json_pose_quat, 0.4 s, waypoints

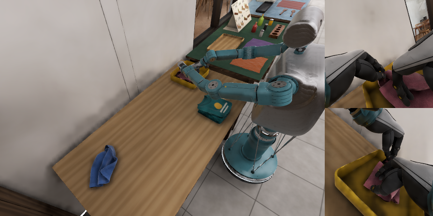R 658 -10 851, 1 20 -98, 98 18 5, 30, tips 15 25 124, 21 69 126, 4 69 125. L 748 7 901, 27 -48 -84, -86 26 -43, 0, tips 16 -38 126, 23 -52 126, 4 -50 126. Base. Camera 126 972 1719, 45 -49 -75, -78 -62 -7
{"right": {"position": [0.658, -0.010, 0.851], "rotation": [0.060, -0.635, -0.766, -0.082], "gripper": 0.030, "thumb": [0.015, 0.025, 0.124], "index": [0.021, 0.069, 0.126], "middle": [0.004, 0.069, 0.125]}, "left": {"position": [0.748, 0.007, 0.901], "rotation": [0.022, 0.537, -0.794, 0.285], "gripper": 0.000, "thumb": [0.016, -0.038, 0.126], "index": [0.023, -0.052, 0.126], "middle": [0.004, -0.050, 0.126]}, "base": [0.000, 0.000, 0.000]}

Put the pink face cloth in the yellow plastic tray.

{"right": {"position": [0.669, -0.008, 0.839], "rotation": [0.061, -0.641, -0.760, -0.085]}, "left": {"position": [0.747, 0.007, 0.901], "rotation": [0.027, 0.537, -0.791, 0.290], "thumb": [0.017, -0.054, 0.120], "index": [0.020, -0.041, 0.122], "middle": [0.005, -0.045, 0.123]}}
